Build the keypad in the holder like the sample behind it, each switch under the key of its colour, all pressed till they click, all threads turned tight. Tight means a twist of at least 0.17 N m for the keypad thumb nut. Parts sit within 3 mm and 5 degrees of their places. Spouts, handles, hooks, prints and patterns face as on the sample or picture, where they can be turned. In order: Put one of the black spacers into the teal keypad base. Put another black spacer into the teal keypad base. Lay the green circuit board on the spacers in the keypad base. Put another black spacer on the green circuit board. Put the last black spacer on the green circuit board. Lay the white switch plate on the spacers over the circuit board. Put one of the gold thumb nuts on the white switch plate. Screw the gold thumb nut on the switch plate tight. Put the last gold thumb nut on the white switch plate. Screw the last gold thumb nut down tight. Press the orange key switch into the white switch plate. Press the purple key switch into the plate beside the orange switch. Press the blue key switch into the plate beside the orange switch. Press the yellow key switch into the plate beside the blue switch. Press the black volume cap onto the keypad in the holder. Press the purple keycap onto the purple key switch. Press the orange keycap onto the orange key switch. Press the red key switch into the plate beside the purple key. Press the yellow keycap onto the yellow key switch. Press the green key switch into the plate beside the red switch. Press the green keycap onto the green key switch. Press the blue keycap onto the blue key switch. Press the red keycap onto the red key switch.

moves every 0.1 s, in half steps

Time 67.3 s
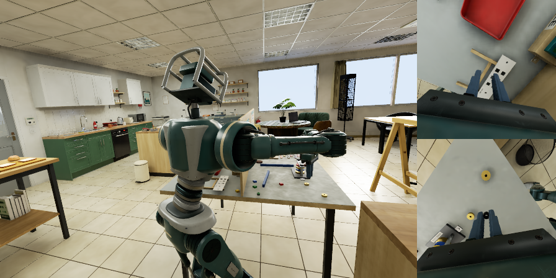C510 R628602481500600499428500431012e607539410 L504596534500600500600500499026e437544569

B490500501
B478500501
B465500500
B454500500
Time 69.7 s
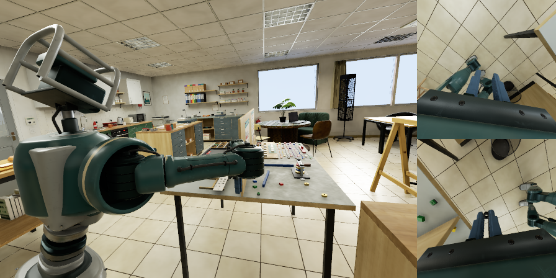C510 R526602451500600499449500414012e527539376 L392596469500600500597500525026e324544488

B458513546
B471509533
B486505517
B501502509
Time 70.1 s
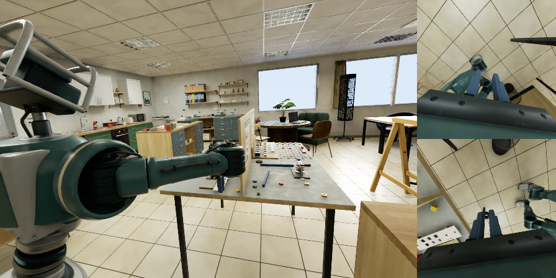C510 R511602454501600500456500410012e516539380 L375596461500600501594500533026e301544471

B514502513
B525504527
B536507541
B545510553
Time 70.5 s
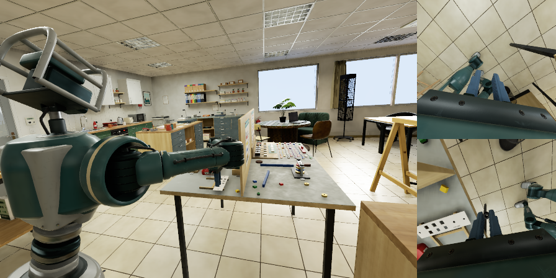C510 R508602471500600500463500407012e518539398 L372596469500600501592500540026e297544474

B553512562
B560514570
B563515574
B566516577
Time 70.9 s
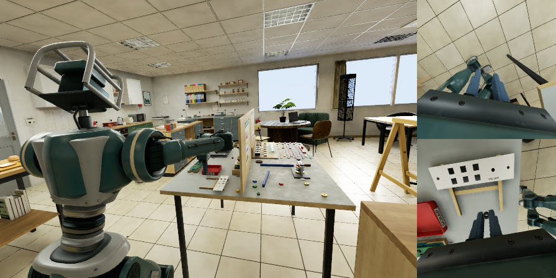C510 R488602523500600499484500401012e515539447 L357596491499600500581500559026e284544478

B566516577
B565516576
B560515571
B554513563
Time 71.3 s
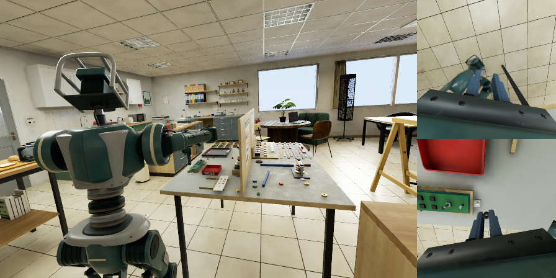C510 R458602568501600499506499400012e500539500 L337596508500600500566500575026e269544480

B545510552
R503498497501500501500 B536507542
B525505530
B514503517
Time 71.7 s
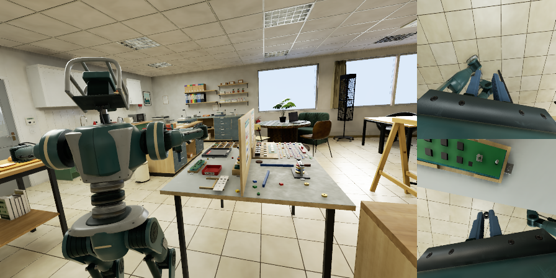C510 R439602588500600500517500401012e487539529 L325596515500600500557500582026e260544479

R500498497
hold
hold
hold
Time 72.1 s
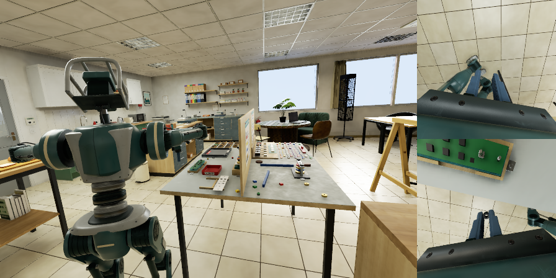C510 R439602588500600500517500401012e486539531 L325596515499600500557500582026e259544479

hold
hold
hold
R520502493
R542504487500502500500
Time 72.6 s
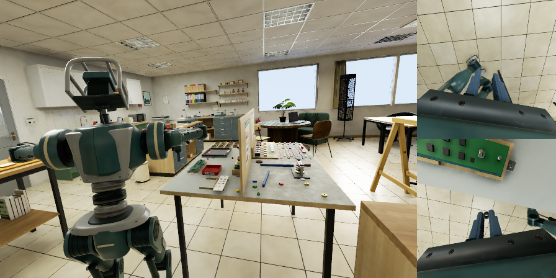C510 R440602588500600500517500401012e487539530 L325596515500600500557500582026e259544479

R566508482500504500500
R576508480500504500500
R580510478499504499500
R578510477499506499500
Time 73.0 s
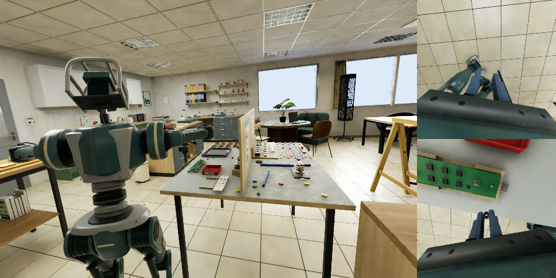C510 R455604584500600500514500401012e497540523 L325596515499600500557500582026e259544479

R568508479
R553506484500504500500
R529502492
R511500497
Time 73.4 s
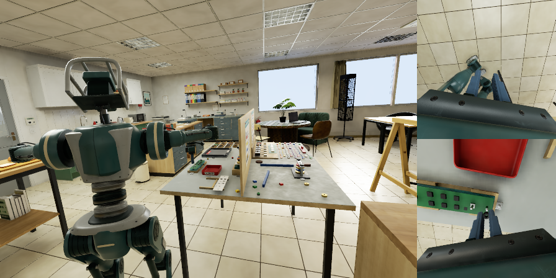C510 R466605580501600500511500401012e503540516 L325596515499600500557500582026e259544479

R500500500
hold
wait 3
R501500499
hold
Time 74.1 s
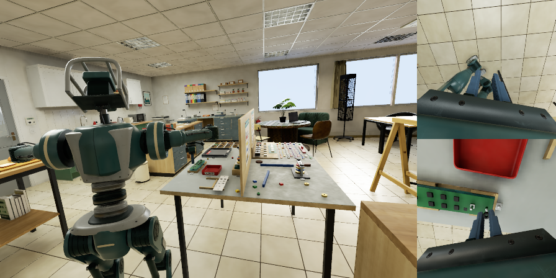C510 R466605580501600500511500401012e503540516 L325596515499600500557500582026e259544479

R501500499
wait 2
R500502500
R500508500
R500512500
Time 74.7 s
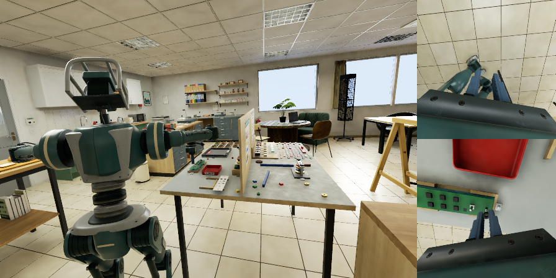C510 R466606580501600500511500401012e503540516 L325596515499600500557500582026e259544479

R500512500
R500512500500498500500
R500512500
R500512500
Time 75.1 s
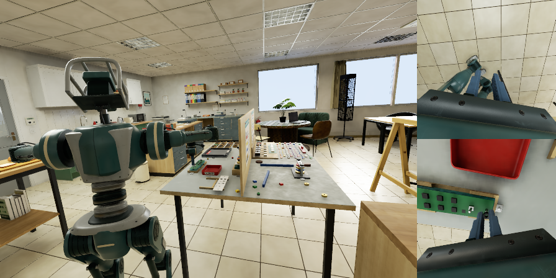C510 R466609580501600500512500401012e503541516 L325596515499600500557500582026e259544479

R500512500
R500512500
R500512500
R501512499
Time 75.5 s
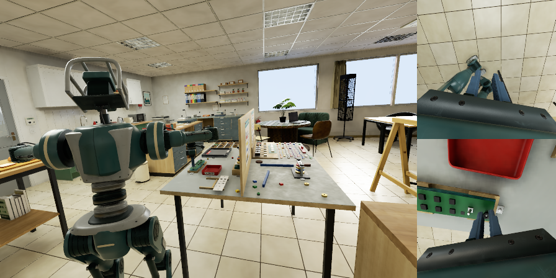C510 R466611580501600500512500401012e503542516 L325596515499600500557500582026e259544479

R500512500
R500512500
R500514500
R500514500
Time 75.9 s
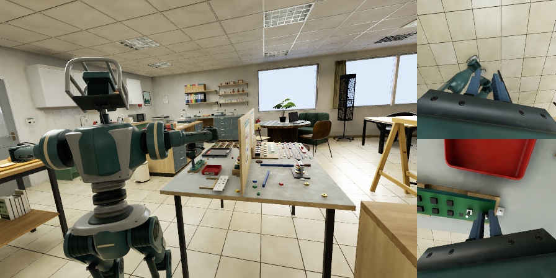C510 R466614580501600500512500401012e502543516 L325596515499600500557500582026e259544479

R500512500
R500510500
hold
hold
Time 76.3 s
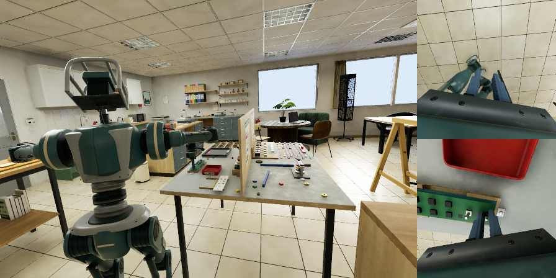C510 R466615580501600500512500401012e502543517 L325596515499600500557500582026e259544479

R500504500500500500514 L500500500500500500540
hold
hold
hold
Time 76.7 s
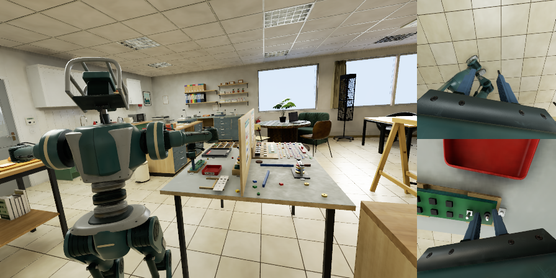C510 R466615580501600500512500401026e502543517 L325596515500600500557500582053e259544479

hold
hold
R500504497
hold
R500500497 L507502501500502500500
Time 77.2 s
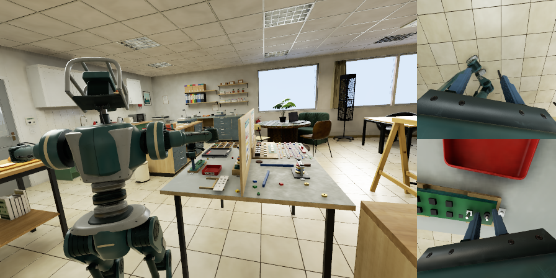C510 R466615580501600500512500401026e502543517 L325596515499600500557500582066e259544479

R500482497 L529504504500510500500
R496460496 L556508508500522500500
R481440488500498500500 L578510509500530500500
R465434476499496501500 L594514510500534500500
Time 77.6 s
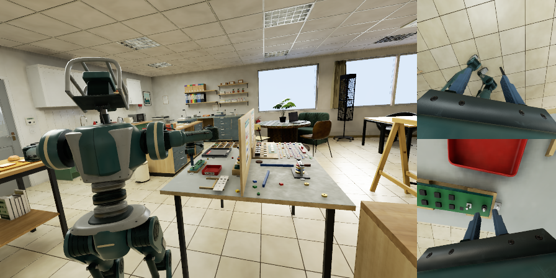C510 R464606578501600500513500401026e503541516 L337598516499600500570500572066e264547490

R446440464500496500500e503474500 L601514511500538500500
R436452455500496500500 L597514510499538499500
R439462457500496500500 L581512509499532499500e569508566
R453470468499496501500 L564508507501524499500
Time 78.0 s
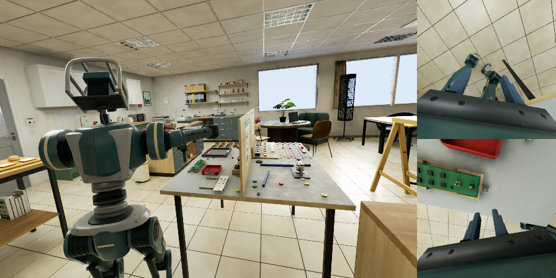C510 R451596570501600500516500401026e503537516 L356600518500600499585501552066e280551508

R472484483 L538504505501514499500
hold
hold
hold
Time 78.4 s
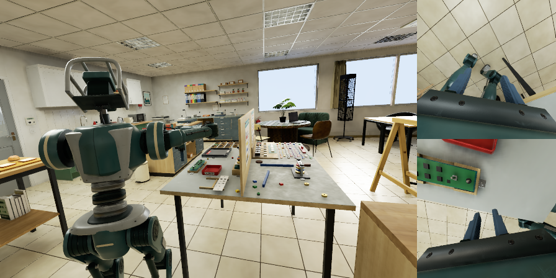C510 R449595569500600500517500401026e503536516 L359601518500600500587500549066e284551511

hold
B498500498
B491502490
B478506475
